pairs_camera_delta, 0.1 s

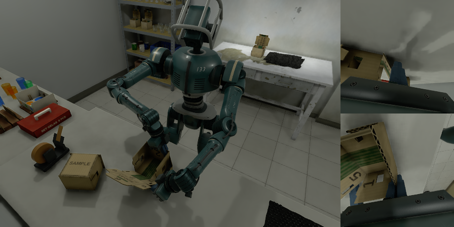R -18 191 906, 32 84 45, 48 -55 68, 3. L -68 316 810, -57 41 71, -47 54 -70, 0. Base. Camera 782, 0 -79 -62

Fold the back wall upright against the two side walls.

R: position x=+0 y=+2 z=+0 rotation rx=+0.2 ry=+0.6 rz=-0.8 grip=-3 | L: position x=+6 y=-10 z=+7 rotation rx=+0.3 ry=+0.3 rz=+0.2 grip=+1 | base forward=+0 left=+0 turn_left=+0.0
